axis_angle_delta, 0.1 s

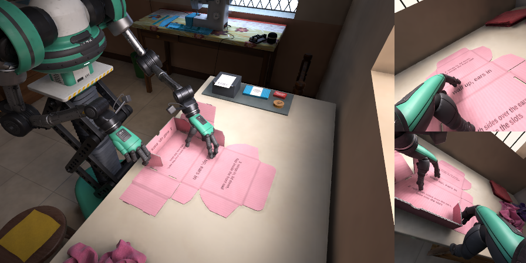R 371 -161 51, 2 11 -99, 98 -21 -1, 55, tips 15 12 124, 23 82 124, 6 82 125, -10 39 64, -21 40 58. L 547 -11 17, 1 -26 -97, -99 15 -5, 96, tips 15 11 122, 24 -104 125, 6 -104 125, -10 -40 67, -21 -39 60. Base. Camera 805 -620 697, -30 69 -66, 92 40 0

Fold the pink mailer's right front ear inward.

right position: 0.4 1.8 0.0; rotation: -0.46 0.38 0.80 1.9; gripper: 6.3; thumb: 0.0 -0.4 0.0; index: 0.2 0.7 0.0; middle: 0.0 0.4 0.0; ring: 0.0 0.1 0.1; little: 0.0 0.0 0.2
left position: -0.1 0.1 -1.5; rotation: 0.30 0.94 -0.18 0.7; gripper: 8.5; thumb: -0.3 -0.6 0.1; index: 0.0 0.0 0.0; middle: -0.2 -0.3 0.0; ring: 0.0 0.1 0.0; little: 0.0 -0.1 0.0
base: 0.0 0.0 0.0
